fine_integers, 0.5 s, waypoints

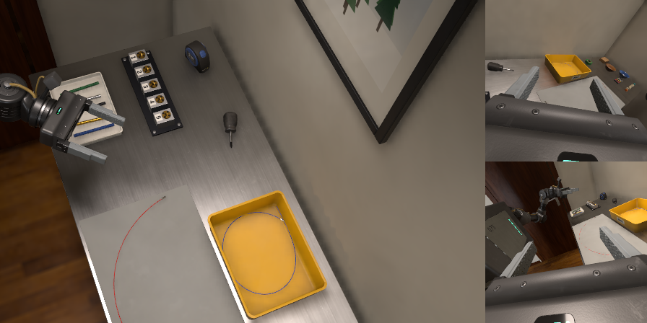R 337 -261 246, 19 98 -7, 97 -20 -17, 110. L 530 342 234, 67 -71 -20, -70 -70 15, 89. Camera 386 -230 1255, 31 35 -88, 86 -50 10
33722,-26068,24642,-14686,-10175,-11882,11000,52986,34210,23422,19479,-6733,14907,8888

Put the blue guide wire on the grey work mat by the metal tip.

33733,-26126,24627,-14683,-10169,-11883,11000,63366,24453,19002,23453,-5597,13028,6767
